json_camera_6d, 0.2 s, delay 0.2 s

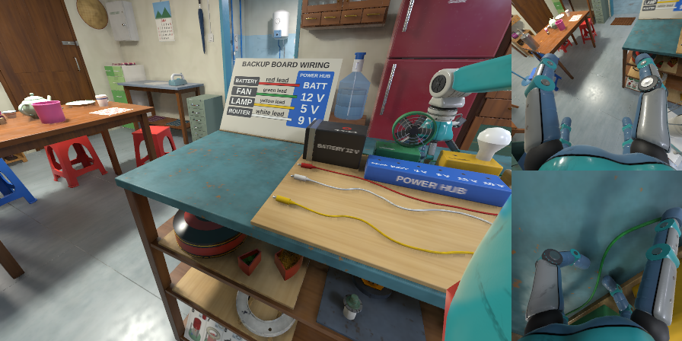R 488 -27 629, 3 87 49, -46 45 -77, 28, tips 0 -21 111, 96 0 109, 0 20 111, -96 0 109. L -466 -59 -226, -15 4 99, 82 -55 15, 126, tips 0 73 123, 73 0 123, 0 -73 123, -73 0 123. Base. Head -44 28. Camera 271, 0 -88 -47
{"right": {"position": [0.488, -0.027, 0.629], "rotation": [0.889, 0.204, -0.410, -0.458, 0.449, -0.767], "gripper": 0.028, "thumb": [0.000, -0.021, 0.111], "index": [0.096, 0.000, 0.109], "middle": [0.000, 0.020, 0.111], "ring": [-0.096, 0.000, 0.109]}, "left": {"position": [-0.466, -0.059, -0.226], "rotation": [-0.553, -0.832, -0.053, 0.819, -0.554, 0.150], "gripper": 0.126, "thumb": [0.000, 0.073, 0.123], "index": [0.073, 0.000, 0.123], "middle": [0.000, -0.073, 0.123], "ring": [-0.073, 0.000, 0.123]}, "base": [0.000, 0.000, 0.000], "head": [-0.767, 0.489]}

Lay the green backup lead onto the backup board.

{"right": {"position": [0.488, -0.026, 0.630], "rotation": [0.889, 0.204, -0.410, -0.458, 0.452, -0.766], "gripper": 0.013, "thumb": [0.000, -0.013, 0.111], "index": [0.097, 0.000, 0.108], "middle": [0.000, 0.012, 0.111], "ring": [-0.097, 0.000, 0.108]}, "left": {"position": [-0.466, -0.059, -0.226], "rotation": [-0.553, -0.832, -0.053, 0.819, -0.554, 0.150], "gripper": 0.126, "thumb": [0.000, 0.073, 0.123], "index": [0.073, 0.000, 0.123], "middle": [0.000, -0.073, 0.123], "ring": [-0.073, 0.000, 0.123]}, "base": [0.000, 0.000, -0.001], "head": [-0.764, 0.488]}
